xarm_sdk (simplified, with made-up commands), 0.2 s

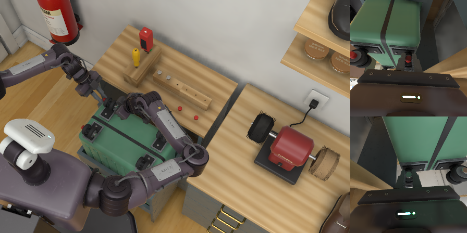R 510 -44 827, 16 56 -82, -96 27 0, 17. L 532 37 824, -16 -59 -79, 97 -26 0, 17. Base. Camera -173 -445 2448, 40 9 -91, 28 -96 3
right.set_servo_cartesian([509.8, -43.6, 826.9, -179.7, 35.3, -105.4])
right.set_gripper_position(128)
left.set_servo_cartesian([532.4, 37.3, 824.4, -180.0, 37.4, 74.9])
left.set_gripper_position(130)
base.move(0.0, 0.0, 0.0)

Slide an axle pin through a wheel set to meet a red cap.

right.set_servo_cartesian([509.8, -41.9, 827.2, -179.8, 35.6, -105.3])
right.set_gripper_position(0)
left.set_servo_cartesian([531.9, 35.9, 824.4, -180.0, 37.6, 74.8])
left.set_gripper_position(0)
